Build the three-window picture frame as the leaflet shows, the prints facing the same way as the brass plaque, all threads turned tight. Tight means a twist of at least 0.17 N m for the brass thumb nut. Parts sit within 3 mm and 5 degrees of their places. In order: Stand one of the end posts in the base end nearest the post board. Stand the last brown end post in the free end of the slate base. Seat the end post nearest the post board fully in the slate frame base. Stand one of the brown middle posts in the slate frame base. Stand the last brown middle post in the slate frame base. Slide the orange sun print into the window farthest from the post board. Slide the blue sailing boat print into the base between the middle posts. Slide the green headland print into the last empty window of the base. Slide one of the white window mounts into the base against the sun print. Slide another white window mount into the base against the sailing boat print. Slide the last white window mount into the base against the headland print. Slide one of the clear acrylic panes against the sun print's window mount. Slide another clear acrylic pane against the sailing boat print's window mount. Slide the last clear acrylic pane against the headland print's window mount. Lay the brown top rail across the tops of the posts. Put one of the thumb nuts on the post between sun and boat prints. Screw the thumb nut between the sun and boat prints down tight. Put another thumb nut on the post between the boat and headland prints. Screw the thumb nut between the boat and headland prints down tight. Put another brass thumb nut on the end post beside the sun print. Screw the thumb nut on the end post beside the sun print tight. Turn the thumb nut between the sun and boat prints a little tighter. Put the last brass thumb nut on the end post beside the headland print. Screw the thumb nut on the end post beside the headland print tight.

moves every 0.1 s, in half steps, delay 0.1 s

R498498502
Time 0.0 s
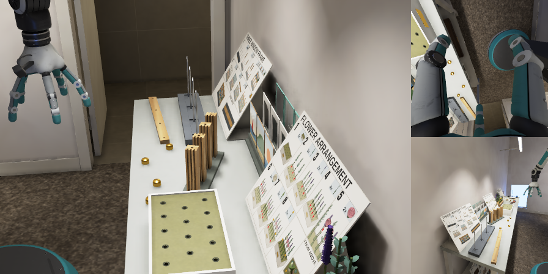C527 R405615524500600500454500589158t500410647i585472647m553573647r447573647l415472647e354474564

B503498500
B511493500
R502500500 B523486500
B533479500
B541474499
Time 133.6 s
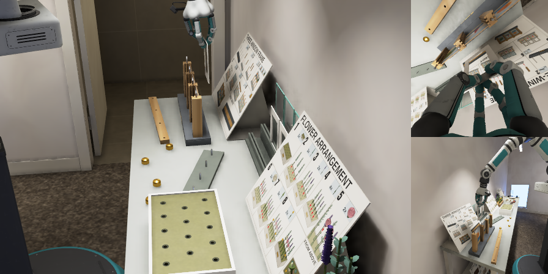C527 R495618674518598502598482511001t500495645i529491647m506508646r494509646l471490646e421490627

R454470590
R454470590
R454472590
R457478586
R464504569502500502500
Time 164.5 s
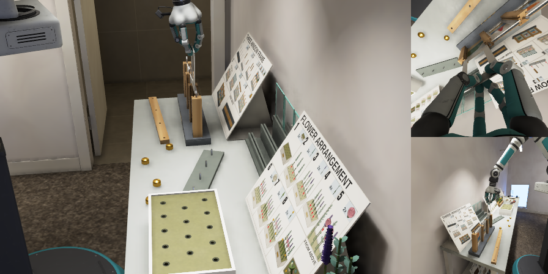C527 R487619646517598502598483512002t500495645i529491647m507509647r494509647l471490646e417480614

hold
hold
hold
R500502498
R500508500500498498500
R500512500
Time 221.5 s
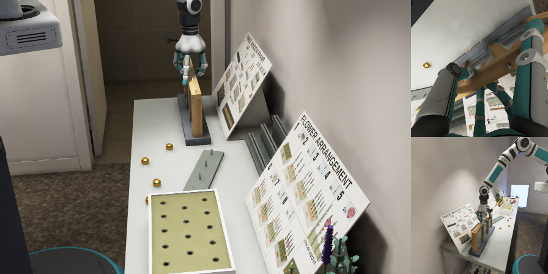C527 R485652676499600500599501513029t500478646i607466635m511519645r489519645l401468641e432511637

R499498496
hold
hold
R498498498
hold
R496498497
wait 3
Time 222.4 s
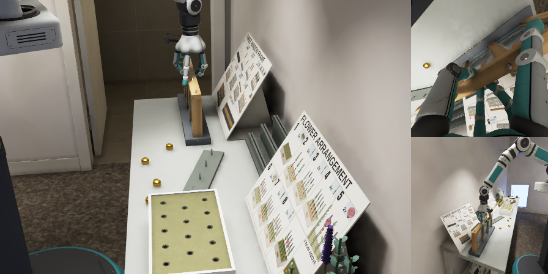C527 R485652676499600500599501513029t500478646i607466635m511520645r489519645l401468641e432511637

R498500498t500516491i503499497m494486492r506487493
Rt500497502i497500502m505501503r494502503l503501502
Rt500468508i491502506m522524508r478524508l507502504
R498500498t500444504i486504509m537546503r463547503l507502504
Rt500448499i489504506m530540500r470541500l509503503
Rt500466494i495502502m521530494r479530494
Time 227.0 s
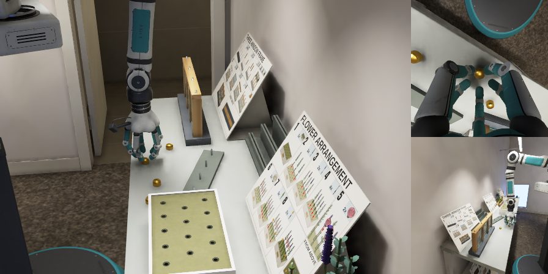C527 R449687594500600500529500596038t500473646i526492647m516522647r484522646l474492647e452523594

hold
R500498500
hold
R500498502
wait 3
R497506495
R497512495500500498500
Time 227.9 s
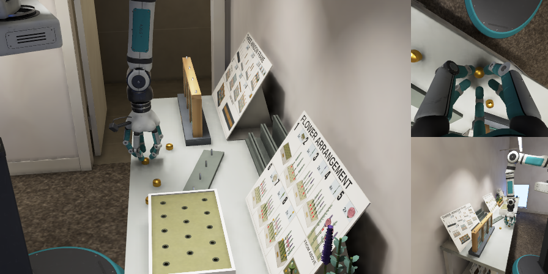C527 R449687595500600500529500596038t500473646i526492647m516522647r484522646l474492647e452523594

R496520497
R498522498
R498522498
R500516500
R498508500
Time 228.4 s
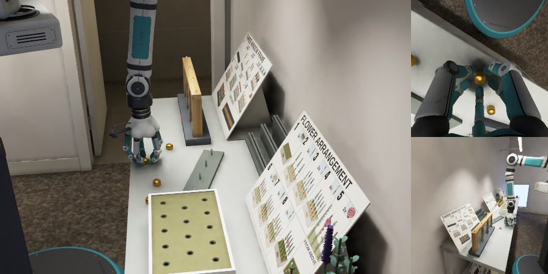C527 R449693594500600501529499596038t500473646i526492647m516522647r484522646l474492647e454529594

hold
hold
Rt500503500i497501500m498497500r501498500l504501500
R500500500500498500500t500504500i495501500m497496500r502497500l505501500
Rt500504500m497496500r502497500l505501500
R498500500500496500500t500504500i495502500m497495500r502497500l505502500
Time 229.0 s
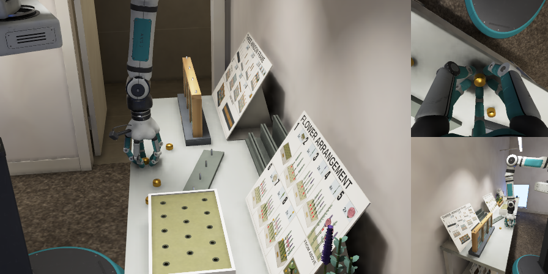C527 R449693594500600500528500596032t500476646i523493647m514519647r485520646l477493647e454529594

Rt500504500i495502500m497495500r502497500l505502500
R498500500500498500500t500504500i495502500m497495500r503497500l505502500
R498500500500498500500t500505500i495502500m497495500r503496500l505502500
Rt500505500i499500499m499499499l501500499
Rt500501500i498501499m498498499r500499500l503501499
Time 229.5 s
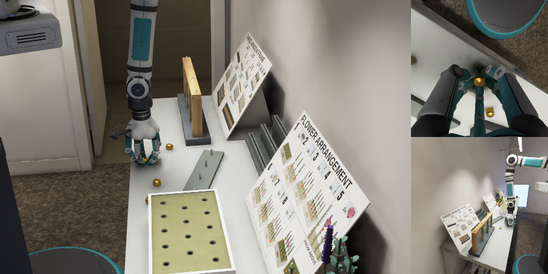C527 R449693594500600500526500597022t500481647i518494648m511515648r488516647l482494648e454529594

Rt500504498i492502496m495493496r503495497l509503496
R500498498t500508495i486504493m491488493r507490494l514505493
R498490498t500511494i483505491m489485490r509487491l517506490
R498474500500498500500r509488492
R501448504500484500500
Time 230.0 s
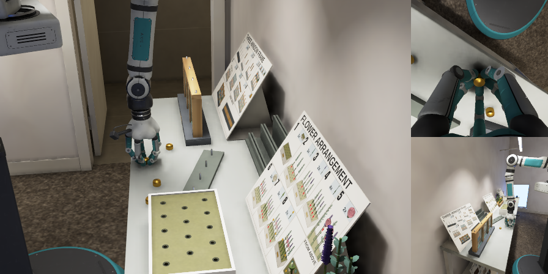C527 R449691594500600500525500597019t500482646i516495647m510514647r489515646l483494647e453526594

R504426513500468500500
R509416530500458500500
R513418545500458500500
R511444540500466500500
R508470526500476500500
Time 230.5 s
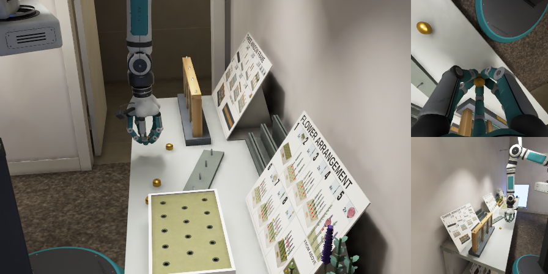C527 R452673602500600500495500600019t500483646i516495647m510514647r489515646l483494647e445508601

R506484515500482500500
R506486515500484500500
R506486515500484500500
R505486517500484500500
R503486517500484500500
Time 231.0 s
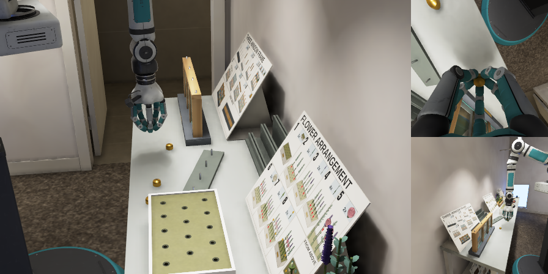C527 R453668607500600500478500598019t500483646i516495647m510514647r489515646l483494647e442504605

R503486517502482500500
R508480526502476500500
R517470552502458500500t500510494i484504491m491485490
R527460578502440500500
R531460591500438500500
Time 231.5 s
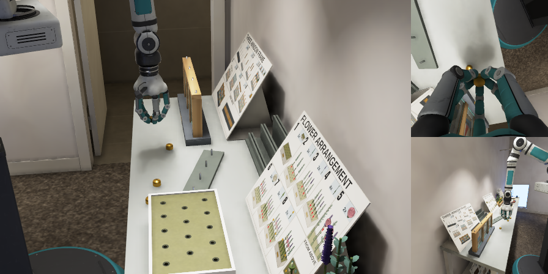C527 R457663616500600500452500588019t500483646i516495647m510514647r490515646l483494647e437499612

R533464593500442500500
R533466593500444500500
R533466591502446500500
R531466591502448500500
R531466591500448500500
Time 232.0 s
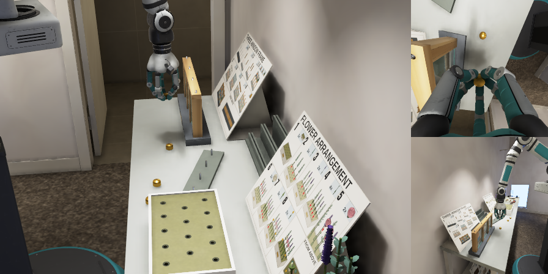C527 R466653644500600500412500547019t500482646i516495647m510514647r490515646l483494647e430497624

R533466591500446500500
R533466591502444500500
R533468591502442500500
R533470591502436500500
R533472589502424498500
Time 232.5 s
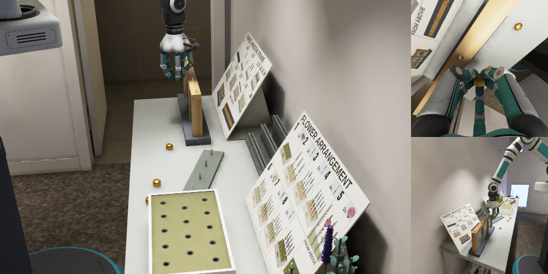C527 R474645667499600500400499500019t500482646i516495647m510514647r490515646l483494647e426500633

R532476587502424498500
R529484582500446500500
R525494569500470500500
R517506545502486498500
R508510522502492498500
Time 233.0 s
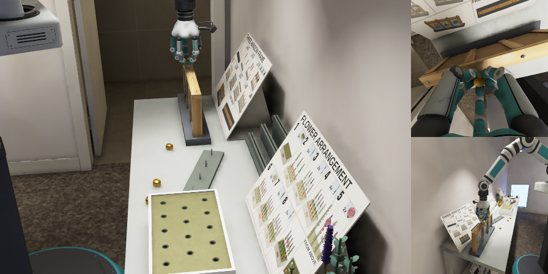C527 R482642689500600500412500453019t500482646i516495647m510514647r490515646l483494647e427509641

R501506504
Ri484503491m490486491r507488492l516506491
hold
hold
hold
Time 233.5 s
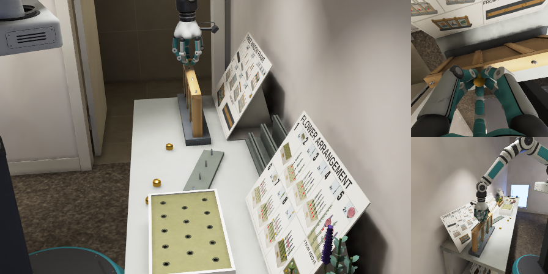C527 R482643691500600500413500451019t500482646i516494647m510514647r489515646l483494647e427510641

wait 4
R500502498
R500506498
R500508498
R500506498
R499508496
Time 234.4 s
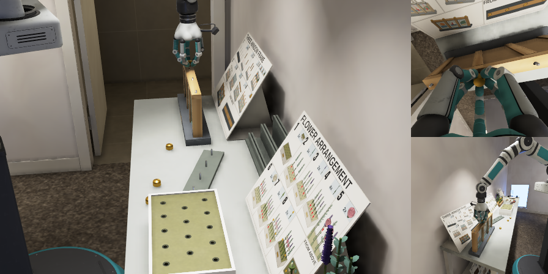C527 R483645691500600500413500451019t500482646i516494647m510514647r489515646l483494647e428511642

R499506496
hold
R498500498
hold
hold
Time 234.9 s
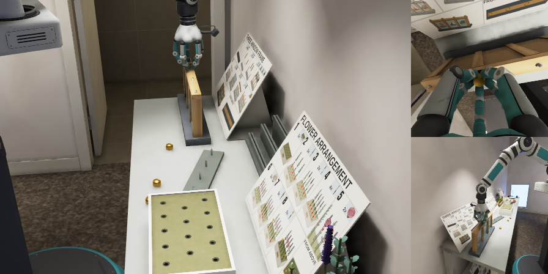C527 R483647691500600500413500451019t500482646i516494647m510514647r489515646l483494647e428512642

R498496498500526500500
R498496498500558500500
R498498498500584500500
R498498498500598500500
R498498498500606500500
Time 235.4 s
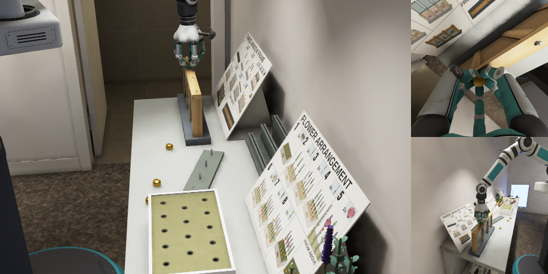C527 R483647691500600500400500505019t500482646i516494647m510514647r489515646l483494647e428512642

R500496498500608500500
R500498498500608500500
R500498498500608500500
R500498498500608500500
R500496498500608500500
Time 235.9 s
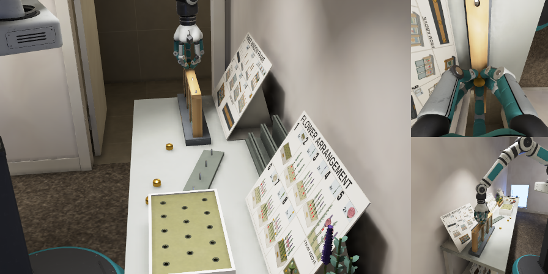C527 R483647691500600499450500587019t500482646i516494647m511513647r490515646l483495647e428513642

R500496498500608500500i485505491m490487491r507489493l517504490
R501496496500608500500
R501496496500608500500
R501496496500608498500
R501496496500608498500
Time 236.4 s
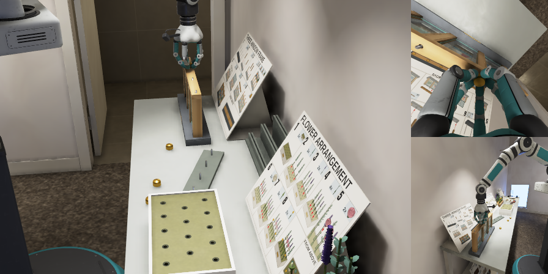C527 R483647691500600500546501589019t500482646i517495647m511514647r490515646l483494647e428513642

R501496496500608500500
R501496496500608500500
R501496496500608500500
R501496496500608500500
R501496496500610500500
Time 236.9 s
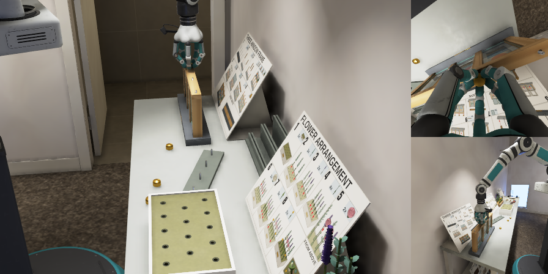C527 R483647691499600500600501510019t500482646i517494647m511513647r490515646l484494647e428513642

R501496496500610498500
R501494496500608498500
R499494496500608500500
R499496496500608500500
R499496496500608500500t500511494m489488491l516505491
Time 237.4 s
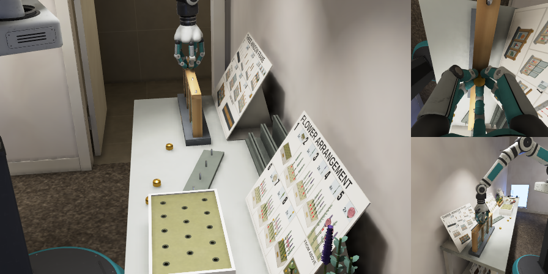C527 R483647691500600500562500421019t500482646i516494647m511513647r490515645l483494647e428513642

R499494496500608500500
R499494496500608500500
R499494496500608500500
R499494496500604500500
R499494496500596500500
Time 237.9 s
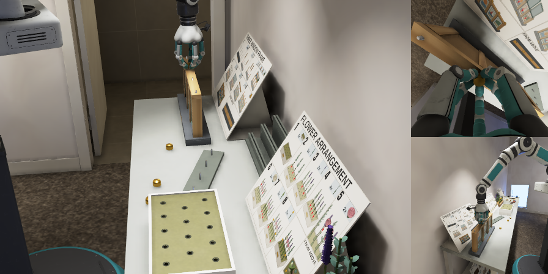C527 R483647691500600500468500405019t500482646i516494647m510514647r489515646l483494647e428512642

R499494496500568500500
R499494496500532500500
hold
hold
R498498498
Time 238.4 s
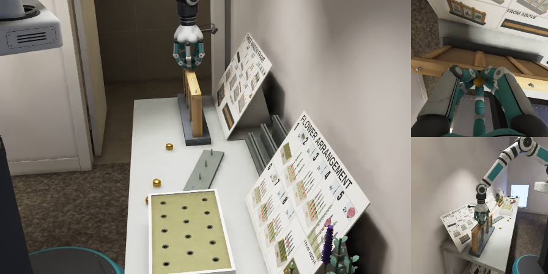C527 R483647691500600500440500420019t500482646i516495647m510514647r489515646l483494647e428512642

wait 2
R499496496500500500500
Rt500509495i487503493m492489493r506492495l513505492
R499496496500498500500t500503499i495501498m497496498r502497499l505502498
R499494496500494500500t500499500i501500500m500501500r499500500l500499500
R499496496500484500500
R498496498500472500500t500500499m501501499r500501499l500500499
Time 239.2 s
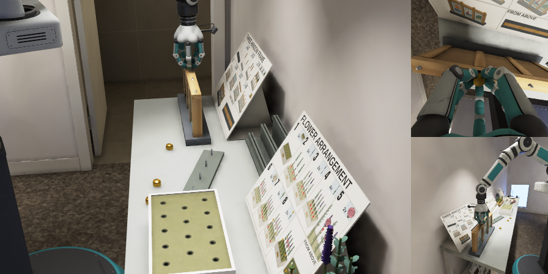C527 R483647691500600500443500418022t500480647i518494647m510515647r488515646l482493648e428512642

R498496498500450500500t500500499i500500499l500501499
R498498498500430500500t500498500i502499500m502502500r499503500l498501500
R498498498500412500500t500497499i503499499l497501499
R498498498500398500500r499501500
R500498498502392500500t500499500i502499500m502502500l498499500
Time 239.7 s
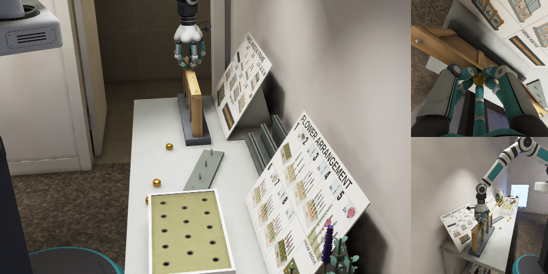C527 R483647691500600500500500400027t500478646i520494646m512517647r487518646l479493647e428512642

R500498498502392500500t500500501r500500501
R500498498500392500500l499500500
R498498498500392500500r499501501
R498498498500392500500
R499496496500392500500
